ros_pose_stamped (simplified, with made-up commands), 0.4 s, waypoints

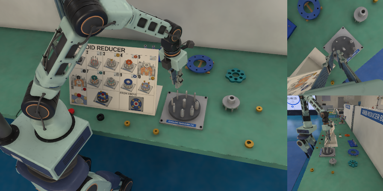R 456 -301 160, 14 -4 -99, -30 -95 0, 14. Base. Camera -341 -643 1024, 57 37 -74, 47 -88 -8
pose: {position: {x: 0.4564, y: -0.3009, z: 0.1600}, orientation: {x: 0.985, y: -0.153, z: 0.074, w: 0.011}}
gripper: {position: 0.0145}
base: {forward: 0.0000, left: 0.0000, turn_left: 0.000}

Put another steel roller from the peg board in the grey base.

pose: {position: {x: 0.3960, y: -0.3129, z: 0.1388}, orientation: {x: 0.985, y: -0.153, z: 0.079, w: 0.012}}
gripper: {position: 0.0000}
